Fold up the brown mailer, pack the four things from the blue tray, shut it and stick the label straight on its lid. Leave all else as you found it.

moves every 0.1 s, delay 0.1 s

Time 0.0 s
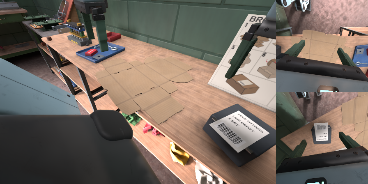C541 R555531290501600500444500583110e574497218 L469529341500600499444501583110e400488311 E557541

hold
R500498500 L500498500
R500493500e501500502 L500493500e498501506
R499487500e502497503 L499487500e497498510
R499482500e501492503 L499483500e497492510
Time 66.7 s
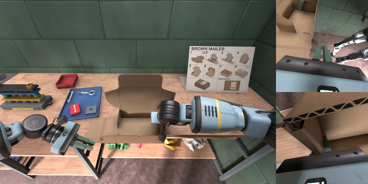C539 R527626345500589545400500499009e600565295 L454617306586550492491500400002e365564252 E500540

L501500502500500500495
hold
L507501503
L522503506500500499500
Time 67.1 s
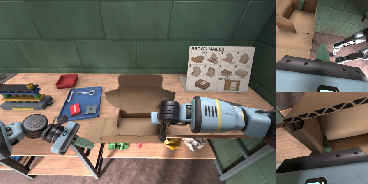C539 R527626345500589545400500499009e600565295 L455617307586550492491500400000e365565253 E500540

L528503515499500498500
L518503529499500498500
L511502539500499498500
L515502541
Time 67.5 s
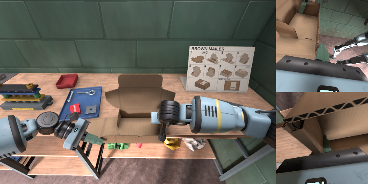C539 R527626345500589545400500499009e600565295 L464618317588547492491500400000e372570263 E500540

L524502536e526506531
L534502526
L539502513500501501500
L540501499500503503500
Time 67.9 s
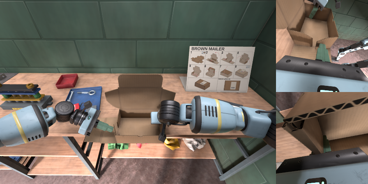C539 R527626345500589545400500499009e600565295 L475618328588547492490500400000e383573275 E500540

L534500487501503504500
L521500476501504505500
L502499483502503505500
L481497508504499506500e491484498
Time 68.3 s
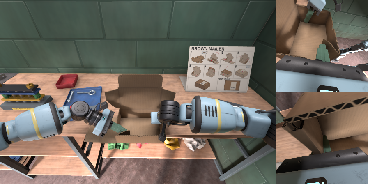C539 R527626345500589545400500499009e600565295 L486618321584553487485500401000e385571278 E500540

L470495523507498507500
L471495519511503506500
L477498508514508505500
L480497504515510504500
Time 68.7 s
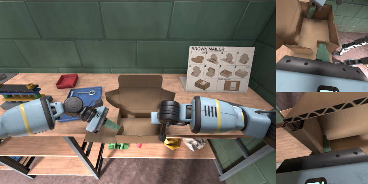C539 R527626345500589545400500499009e600565295 L475617328579561493482512402000e381565276 E500540

L481497502515510504500
L481498501515510504500
L480498501515510504500
L481499500514510505500
